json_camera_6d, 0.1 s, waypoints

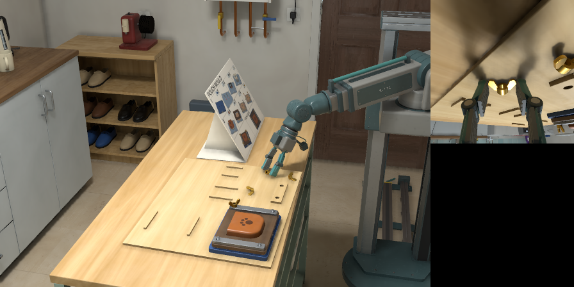R 193 90 2039, -43 89 17, 46 37 -80, 40. Base. Camera 996, -2 -90 -43
{"arm": {"position": [0.193, 0.090, 2.039], "rotation": [0.777, 0.264, 0.572, 0.464, 0.373, -0.803], "gripper": 0.040}, "base": [0.000, 0.000, 0.000]}

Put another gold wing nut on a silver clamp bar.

{"arm": {"position": [0.190, 0.072, 1.987], "rotation": [0.658, 0.207, 0.724, 0.563, 0.503, -0.656], "gripper": 0.001}, "base": [0.001, 0.000, 0.000]}
